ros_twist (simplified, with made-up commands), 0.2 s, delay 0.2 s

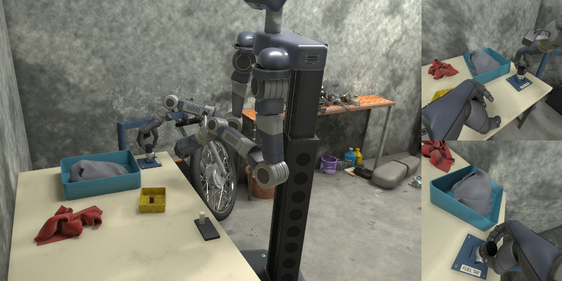R 515 -258 873, 0 0 -100, 99 16 0, 28, tips 15 25 124, 24 67 125, 6 68 126, -10 42 56, -22 42 51. L 351 -81 911, 5 -51 -86, -100 -10 0, 21, tips 14 -22 125, 15 -72 125, 6 -43 74, -10 -40 66, -21 -39 59. Base. Camera 402 1377 1602, -10 -91 -39, -99 10 3

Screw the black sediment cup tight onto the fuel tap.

right_twist: {linear: {x: 0.000, y: 0.002, z: 0.000}, angular: {x: 0.00, y: 0.01, z: -1.90}}
right_gripper: {position: 0.012}
right_thumb: {thumb_x: 0.000, thumb_y: 0.000, thumb_z: 0.000}
right_index: {index_x: 0.000, index_y: 0.000, index_z: 0.000}
right_middle: {middle_x: 0.000, middle_y: 0.000, middle_z: 0.000}
right_ring: {ring_x: 0.000, ring_y: 0.000, ring_z: 0.000}
right_little: {little_x: 0.000, little_y: 0.000, little_z: 0.000}
left_twist: {linear: {x: 0.000, y: 0.000, z: 0.000}, angular: {x: 0.00, y: 0.00, z: 0.00}}
left_gripper: {position: 0.021}
left_thumb: {thumb_x: 0.000, thumb_y: 0.000, thumb_z: 0.000}
left_index: {index_x: 0.000, index_y: 0.000, index_z: 0.000}
left_middle: {middle_x: 0.000, middle_y: 0.000, middle_z: 0.000}
left_ring: {ring_x: 0.000, ring_y: 0.000, ring_z: 0.000}
left_little: {little_x: 0.000, little_y: 0.000, little_z: 0.000}
cmd_vel: {linear: {x: 0.000, y: 0.000}, angular: {z: 0.00}}
